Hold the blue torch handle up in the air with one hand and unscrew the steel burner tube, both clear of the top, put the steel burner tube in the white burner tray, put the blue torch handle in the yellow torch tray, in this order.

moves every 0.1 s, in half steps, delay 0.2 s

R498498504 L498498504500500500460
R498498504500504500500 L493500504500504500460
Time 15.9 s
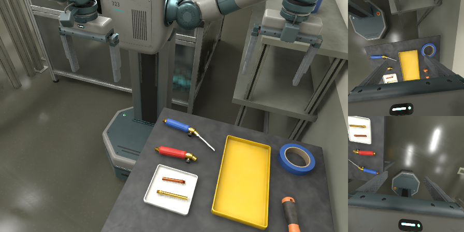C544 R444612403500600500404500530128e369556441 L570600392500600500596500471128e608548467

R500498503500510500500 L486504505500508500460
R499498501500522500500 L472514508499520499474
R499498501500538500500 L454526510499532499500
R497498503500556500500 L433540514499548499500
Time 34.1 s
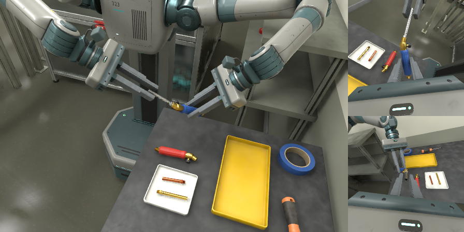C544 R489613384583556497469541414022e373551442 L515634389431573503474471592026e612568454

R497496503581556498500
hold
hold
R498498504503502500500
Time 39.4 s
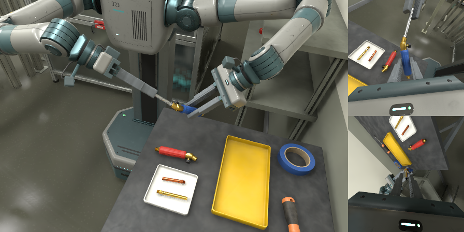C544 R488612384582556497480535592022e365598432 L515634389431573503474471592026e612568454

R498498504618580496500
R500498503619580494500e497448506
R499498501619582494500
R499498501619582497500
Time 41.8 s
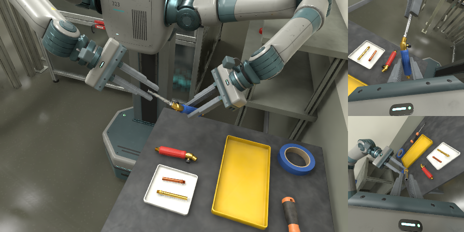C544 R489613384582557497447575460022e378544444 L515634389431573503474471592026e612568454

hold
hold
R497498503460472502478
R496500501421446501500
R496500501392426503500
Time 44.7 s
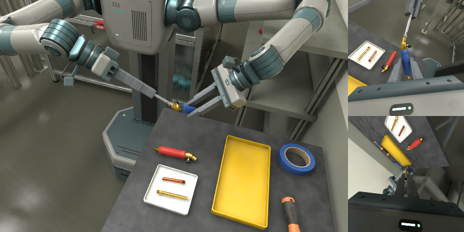C544 R488613384582556496464557574009e366603432 L515634389431572503474471592026e612568454

R497496506381416506500
R497496506381416506500
R497496506390422506500
R496496504421444504500
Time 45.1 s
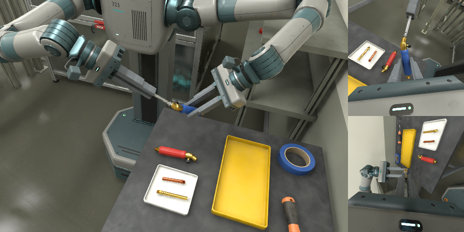C544 R488613384583556496444583508009e367607432 L515634389431572503474471592026e612568454

hold
hold
hold
hold
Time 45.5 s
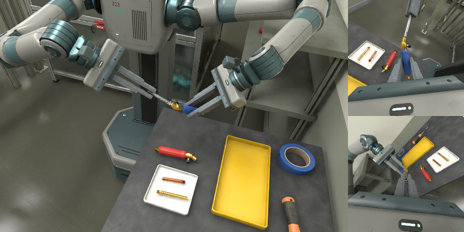C544 R488613384583556497451570447009e369611431 L515634389431572503474471592026e612568454

hold
R497496503541526500513
R497496503579554499500
R497496503608574497500
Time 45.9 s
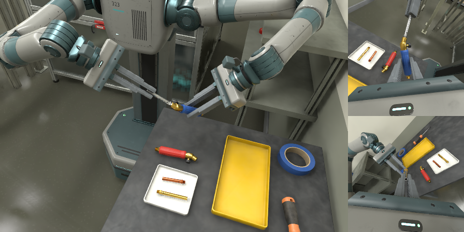C544 R488613384583556497451570448009e369611431 L515634389431572503474471592026e612568454

R498496504618580496500e492466500
R500498506620580496500
R500498503619582494500
R500498503619582494500
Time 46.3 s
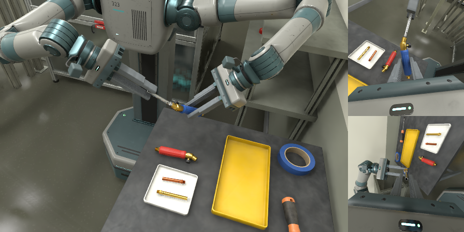C544 R488613384582557497447579530022e367605432 L515634389431573503474472592026e612568454

R498498504619582494500e490462501
R498498504619582494500
R498498504619582494500
R498498504620580496500
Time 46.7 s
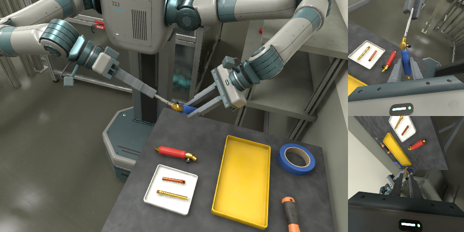C544 R488613384583556497480535592022e365599432 L515634389431573503474471592026e612567454

R500498503620580496500
R499498501618580496500e497448506
R497498503618582496500
R497496503618582496500
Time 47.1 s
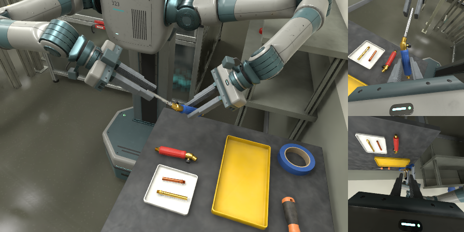C544 R488613384583556497521473594022e364593433 L515635389431573503474471592026e612567454

R498496504620582496500
R500498503620582496500
R499498501618582496500
R499498501618582496500
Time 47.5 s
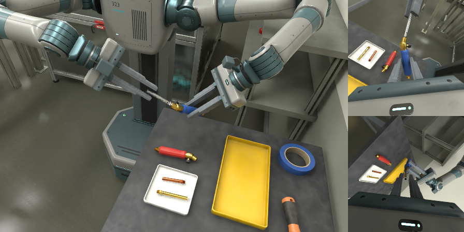C544 R488613384583556497555420525022e363581435 L515634389431573503474471592026e612568454

R497498503618582496500
R498498504619582497500
R498498504619580497500
R498498504619580494500
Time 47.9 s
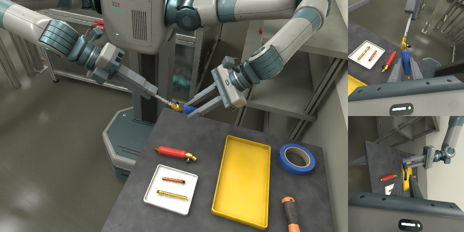C544 R488613384583556497548426452022e363573437 L515634389431573503474471592026e612568454

R497498503619582494500
R499498501618582496500
R500498503619580497500
R500498503619580497500
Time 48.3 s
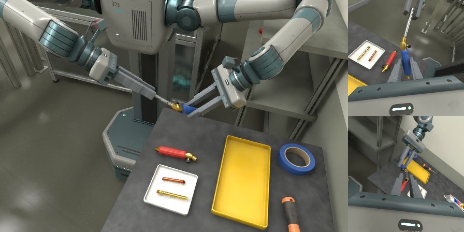C544 R488613384583556497509481402022e366563439 L515635389431573503474471592026e612568454

R499498501618582496500
R497498503618582496500
R497498503612576496500
R498496504579554496500
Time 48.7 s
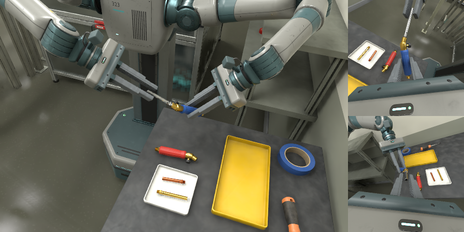C544 R488613384583556497464549420022e372552442 L515635389431573503474471592026e612568454

hold
R499498501514510500500
hold
hold
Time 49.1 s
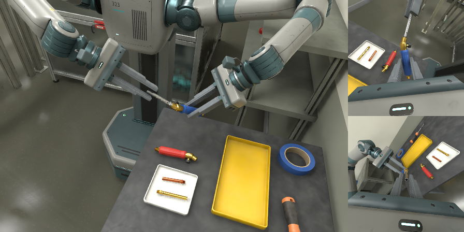C544 R488613384583556497447576462022e376545444 L515634389431573503474471592026e612568454

R498498504
R498498504477484499478
R497498503441458501500
R497498503407436504500
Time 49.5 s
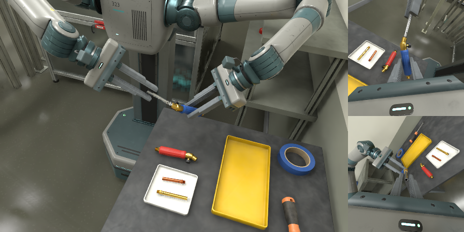C544 R488613384582557497447576462021e377545444 L515634389431573503474471592026e612568454

R496498504388424504500
R496498504382420504500
R497498506381420506500
R498498504382418504500
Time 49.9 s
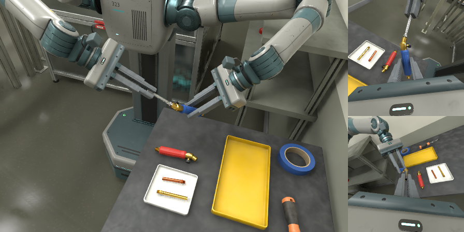C544 R488613384582556497469541414009e372551442 L515635389431573503474471592026e612568454

R498498504382418504500
R497498506381418503500
R497498506381418503500
R497498506382416504500
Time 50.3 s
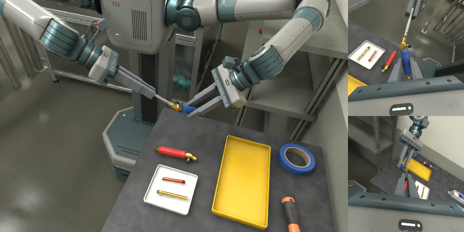C544 R488613384582557496521464409009e366562439 L515634389431572503474471592026e612568454

R497498506382416504500
R497498506382416504500
R497500506382418504500
R496498504384418506500
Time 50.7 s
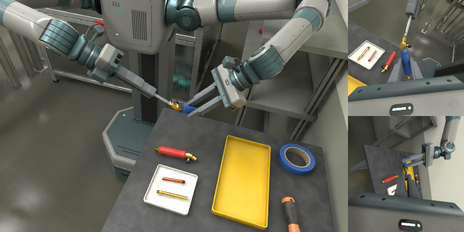C544 R488613384582556496551423463009e363571437 L515634389431572503474471592026e612568454

R496498504382418507500
R496498504381418506500
R496500504381418506500
R496498501381418506500
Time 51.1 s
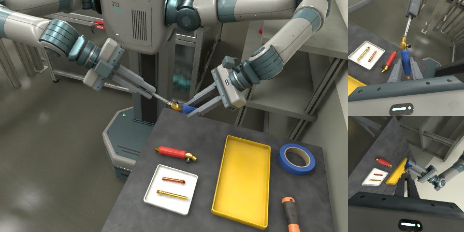C544 R488613384583556496549432555009e362586434 L515634389431572503474472592026e612568454

R496498501381418506500e513548490
R496496501381418506500
R497496503381418506500
R497496503381418506500
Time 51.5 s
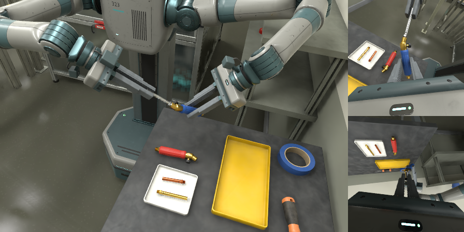C544 R488613384583556497510492599009e363595433 L515634389431572503474472592026e612568454

R497496503382418504500
R497496503382416504500
R496496504382416504500
R497496506381416506500
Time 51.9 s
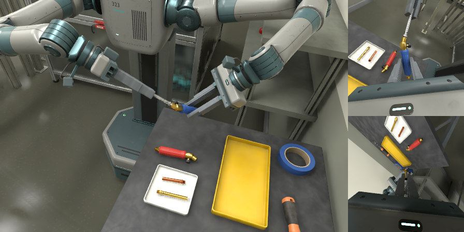C544 R488613384582556496465557574009e365602432 L515634389431572503474471592026e612568454

R497496506381416506500
R497494506381416506500e520524495
R498494504382418507500
R497496503404432506500
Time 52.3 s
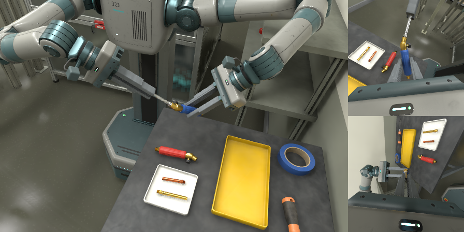C544 R488613384583556496445583508009e367608432 L515634389431572503474471592026e612568454

R496498504440458504500
hold
R496496504
hold
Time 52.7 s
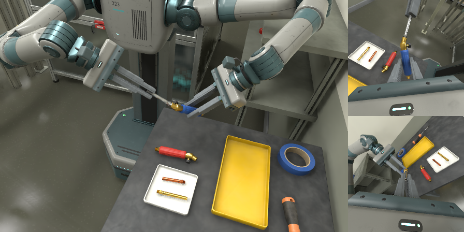C544 R488613384583556497451570447009e369611431 L515634389431572503474471592026e612568454

hold
R497496503540528501513
R497496503579554499500
R498498504608574497500
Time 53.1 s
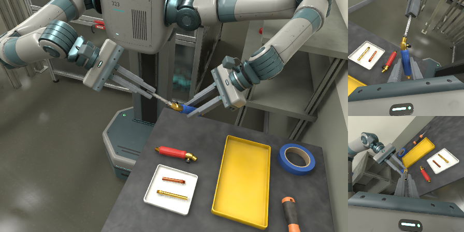C544 R487613384583556497450572452022e369611431 L515635389431572503474471592026e612568454

R498498504615578496500
R498500504618580496500e490470501
R500496503619580494500
R500498503619582494500
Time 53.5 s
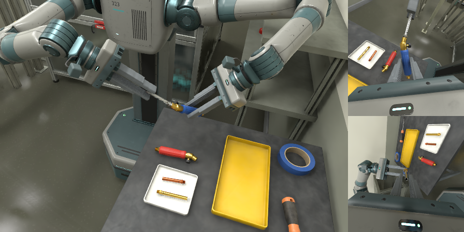C544 R487613384582556497447580529022e367606432 L515635389431573503474472592026e612568454

R500498503619582494500
R498498504619582494500e490458504 Le499500496
R498498504618580496500
R497496503618580496500
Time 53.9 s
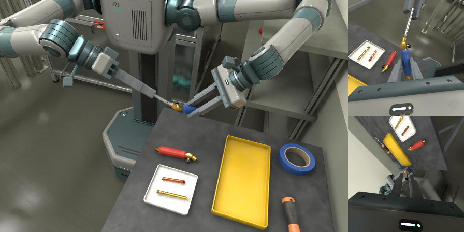C544 R488613384583556497474543587022e365602432 L515634389431573503474471592026e612568454

R498498504618580496500
R498498504619582494500
R498498504619582494500
R499498501618582496500
